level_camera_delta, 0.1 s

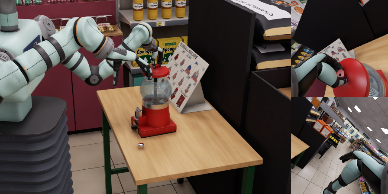R -40 470 1138, 20 97 11, 97 -21 9, 81, tips 13 -10 103, 18 89 104, 3 90 105. L 52 705 1873, -2 100 2, -64 0 -77, 20, tips 12 -23 104, 17 -54 105, 3 -57 105. Base. Camera 1037, 0 42 91, 100 0 0

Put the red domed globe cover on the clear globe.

R500500500t500500500i500500500m500500500 L500502499500500500485t501487496i500507498m501507498 B500500500
